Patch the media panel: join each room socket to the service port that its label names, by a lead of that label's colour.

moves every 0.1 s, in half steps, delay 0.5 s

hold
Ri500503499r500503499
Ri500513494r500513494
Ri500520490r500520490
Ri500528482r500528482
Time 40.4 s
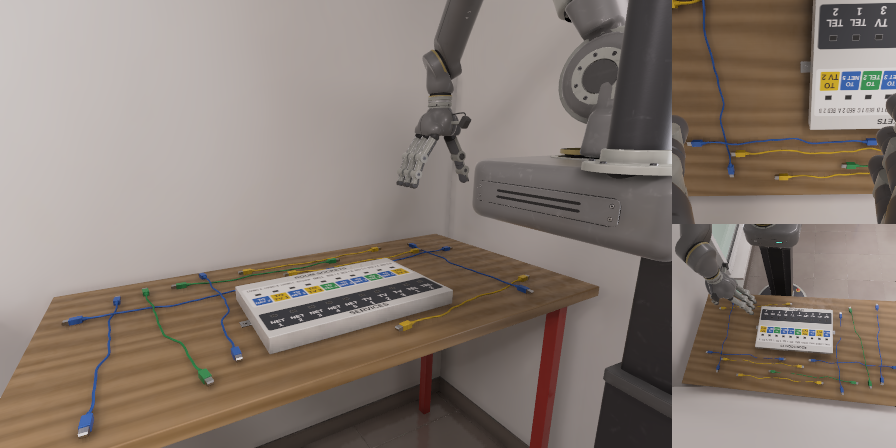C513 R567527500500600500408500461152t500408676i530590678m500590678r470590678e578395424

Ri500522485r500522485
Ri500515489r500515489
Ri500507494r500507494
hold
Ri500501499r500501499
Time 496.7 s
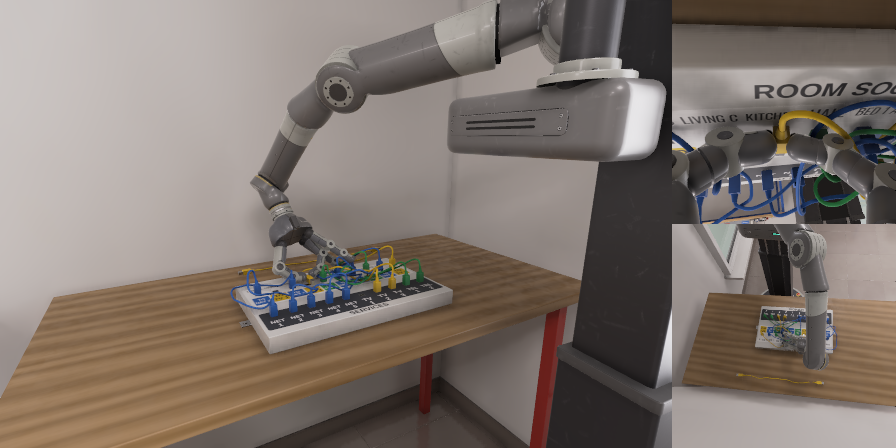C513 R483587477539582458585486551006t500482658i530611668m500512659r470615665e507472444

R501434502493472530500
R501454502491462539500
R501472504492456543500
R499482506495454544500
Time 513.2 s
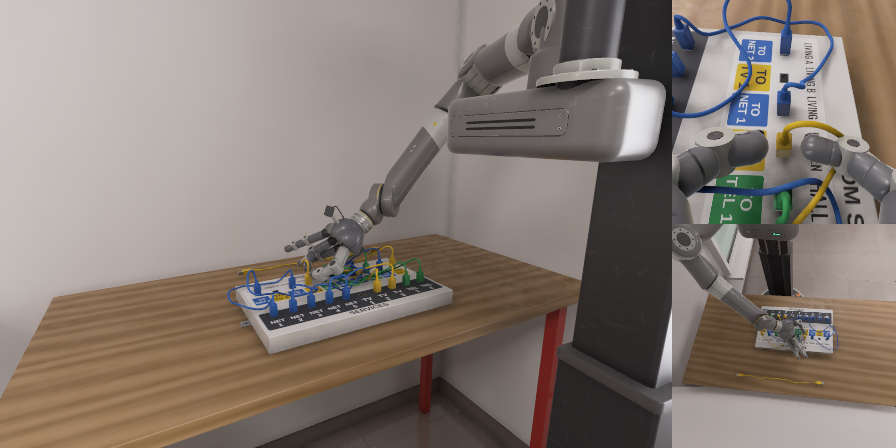C513 R484582473428560465456498590024t500476657i530624657m500523660r470624658e593462496

R505482504
R511462504
R519428509499502498500e509422496
R525400514496502498500e512390489
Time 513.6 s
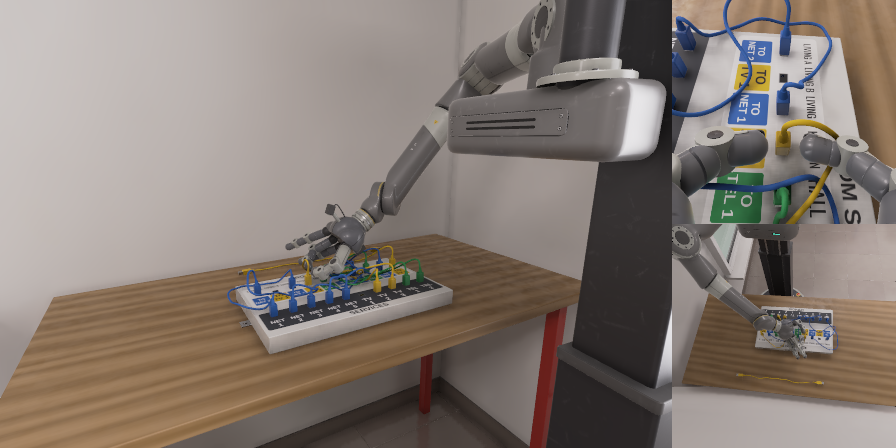C513 R484582473428560465456498590023t500476658i530625657m500522660r470624657e593462496

R527384517491506494500
R526378518487510492500
R520378520482512489500
R514380522476516485500
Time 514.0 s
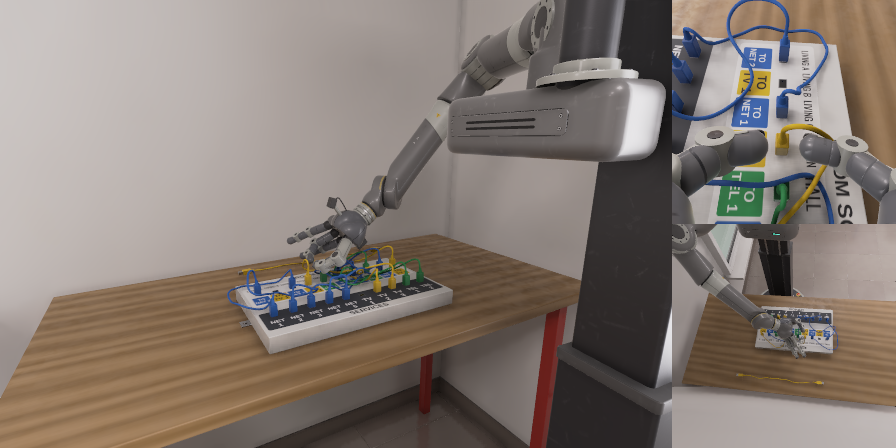C513 R486573474428560466456499590023t500476658i530625657m500522660r470624657e595452496

R505382524471522481500
R496388525467528479500
R488404524463530477500
R479424523465530476500
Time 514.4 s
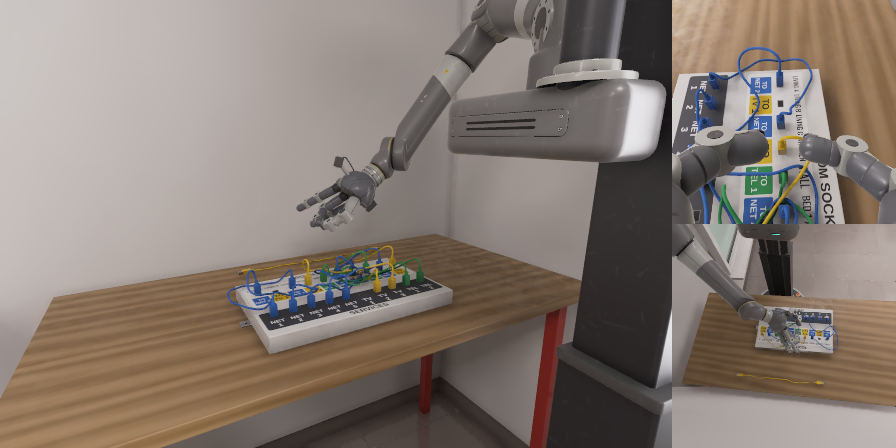C513 R492547478429561466464509593023t500476658i530625657m500522660r470624657e596424489

R472440523465530476500
R471452521466530478500
R473462517470528480500
R476472515476524481500
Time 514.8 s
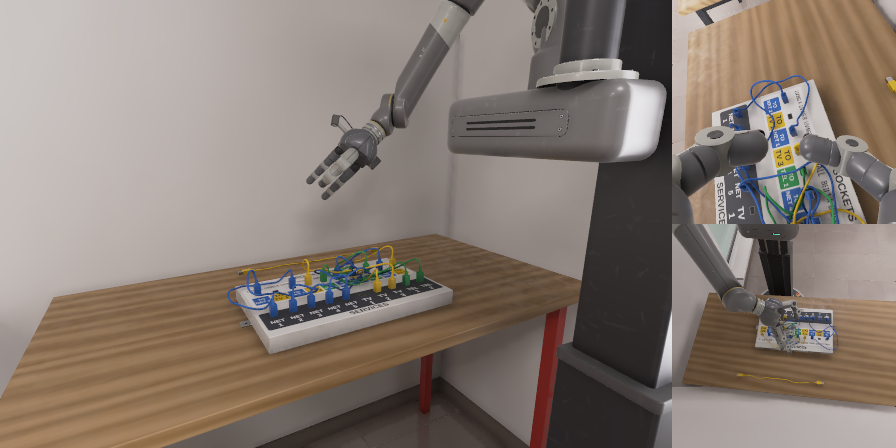C513 R492524484432564465487535593023t500476658i530625657m500522660r470624657e587400474

R481482511483518487500
R488490507490512493500
R495496504
hold
